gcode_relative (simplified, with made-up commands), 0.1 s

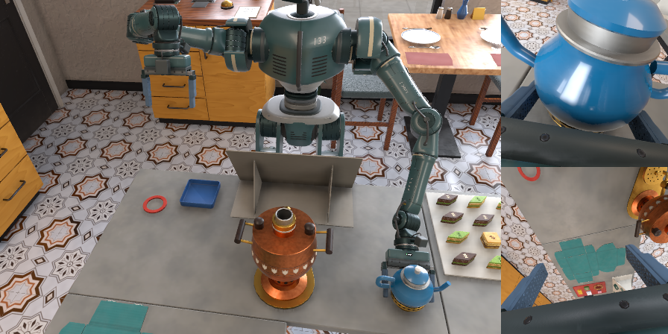R 468 -319 489, 34 0 -94, 0 100 0, 110. L 678 343 33, 90 -1 -43, -1 -100 0, 108. Base. Camera 1332 65 1024, -75 -16 -64, -16 99 -5

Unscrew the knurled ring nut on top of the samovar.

T2 G91 G1 X-1.1 Y-0.8 Z0.8
